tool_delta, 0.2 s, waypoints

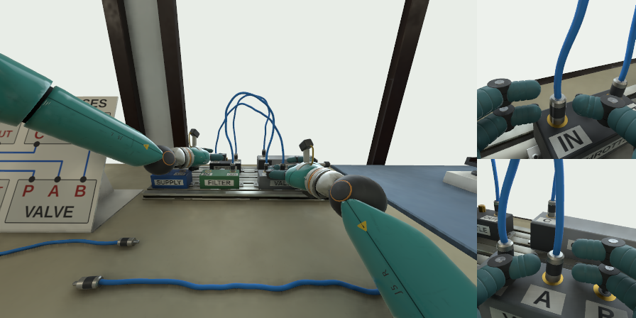R 128 152 449, -22 10 97, 96 -15 24, 25, tips 0 -22 129, 12 20 131, -12 20 131. L -80 154 575, 46 17 87, 88 0 -47, 25, tips 0 22 130, 12 -21 131, -12 -20 131. Base. Camera 233, 0 29 96, 100 0 0

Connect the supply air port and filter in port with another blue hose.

R499500500500499500501t500500500i500500500 L499500500499500499499t500500500i500501500m500500500 B500500500
